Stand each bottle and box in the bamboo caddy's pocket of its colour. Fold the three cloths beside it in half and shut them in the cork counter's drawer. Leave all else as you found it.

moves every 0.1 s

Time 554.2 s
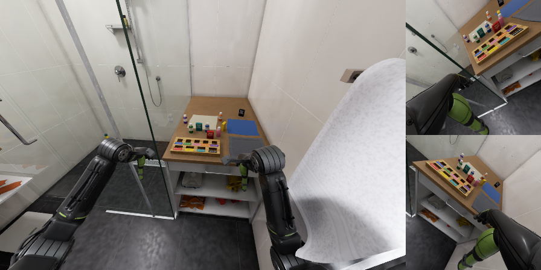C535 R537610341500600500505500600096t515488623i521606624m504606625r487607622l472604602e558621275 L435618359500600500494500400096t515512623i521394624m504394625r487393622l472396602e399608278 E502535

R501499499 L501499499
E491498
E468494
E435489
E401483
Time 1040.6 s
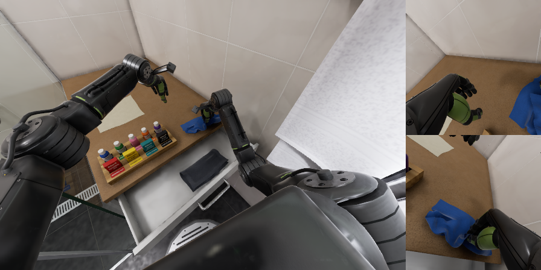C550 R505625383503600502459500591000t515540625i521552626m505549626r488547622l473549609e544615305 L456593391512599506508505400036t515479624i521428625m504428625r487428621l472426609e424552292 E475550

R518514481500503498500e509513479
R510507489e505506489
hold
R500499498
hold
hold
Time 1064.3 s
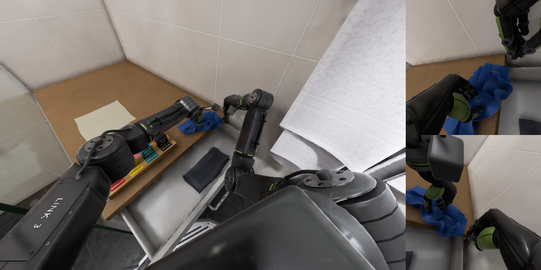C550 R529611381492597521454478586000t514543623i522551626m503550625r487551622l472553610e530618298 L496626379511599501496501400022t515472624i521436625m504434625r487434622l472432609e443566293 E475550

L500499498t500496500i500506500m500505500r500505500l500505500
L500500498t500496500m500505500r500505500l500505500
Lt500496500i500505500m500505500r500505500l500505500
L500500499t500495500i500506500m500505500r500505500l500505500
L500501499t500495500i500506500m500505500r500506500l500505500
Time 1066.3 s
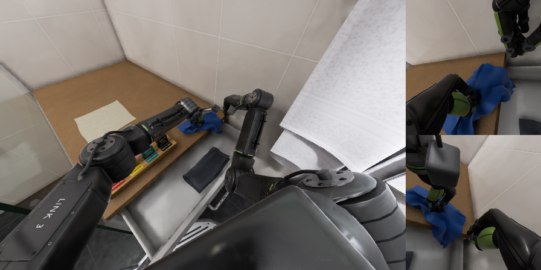C550 R530611381492597521454478586000t514543624i522552626m503550625r487551622l472553610e530618298 L496627379511599501497502400000t515462625i521449626m505449626r487453622l472451609e444567293 E475550

hold
hold
hold
hold
hold
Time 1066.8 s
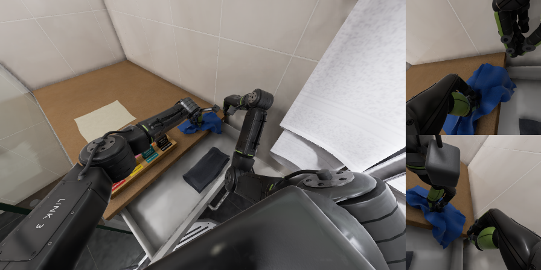C550 R530611381492597521454478586000t514543624i522552626m503550625r487551622l472553610e530618298 L496627379511599501497502400000t515462625i521449626m505449626r487453622l472451609e444567293 E475550

hold
hold
hold
L499496498
L499492498
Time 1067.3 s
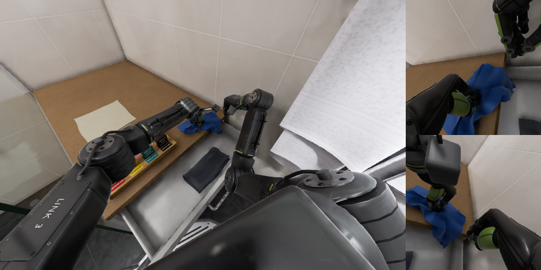C550 R530611381492597521454478586000t514543624i522552626m503550625r487551622l472553610e530618298 L496627379511599501496501400000t515462625i521449626m505449626r487453622l472451609e444567292 E475550

L499487497
L498484497
L498486497
L499490497
L500494498
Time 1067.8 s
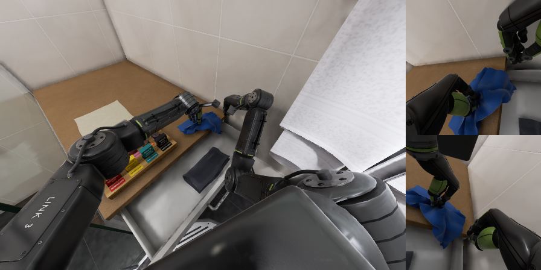C550 R530611381492597521454478586000t514543624i522552626m503550625r487551622l472553610e530618298 L496621378511599501497502400000t515462625i521449626m505449626r487453622l472451609e441564293 E475550

hold
hold
hold
L499499498
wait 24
R499496499 L500496499
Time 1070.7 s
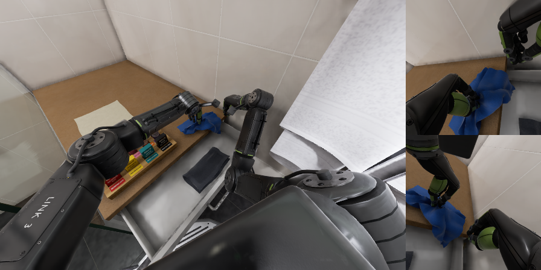C550 R529611381492597521454478586000t514543624i522552626m503550625r487551622l472553610e530618298 L496621378511599501496501400000t515462625i521449626m505449626r487453622l472451609e441564293 E475550

R499490499e500491501 L500490499e502491500
R500484498e500484500 L499484498e502484500
R500483498e500483499 L499483498e502483500
R499489498e501489499 L499489498e502490500
R499495499
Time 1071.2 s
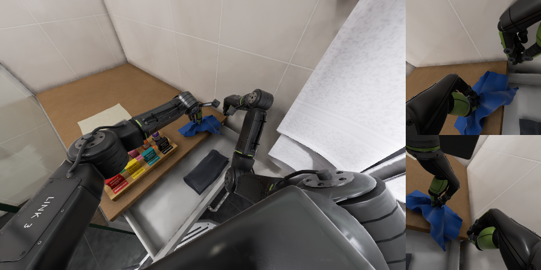C550 R529611381492597521454478586000t514543624i522552626m503550625r487551622l472553610e530618298 L496621378511599501496502400000t515462625i521449626m505449626r487453622l472451609e441564293 E475550

hold
hold
hold
hold
B500500503
B501497514
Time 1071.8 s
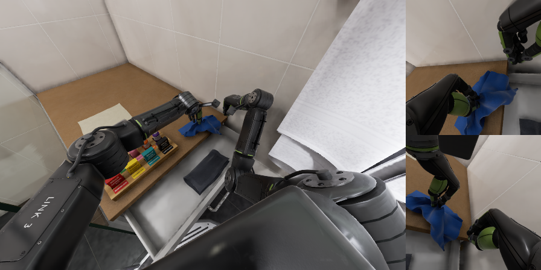C550 R529611381492597521454478586000t514543624i522552626m503550625r487551622l472553610e530618298 L496621378511599501496501400000t515462625i521449626m505449626r487453622l472451609e441564293 E475550

B502494532
B503492547
B504491553
B504491548
B502494534
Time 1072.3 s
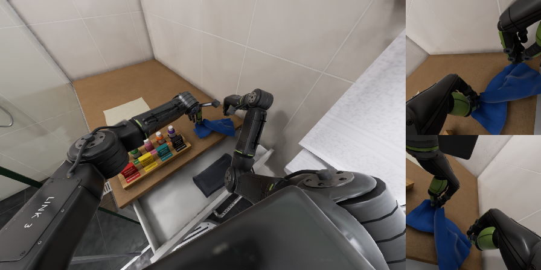C550 R529611381493597521454478586000t514543624i522552626m503550625r487551622l472553610e531618297 L496621378511599501497501400000t515462625i521449626m505449626r487453622l472451609e441564293 E475550

B501498514
hold
L499497497501500501500
Rt500502499
hold
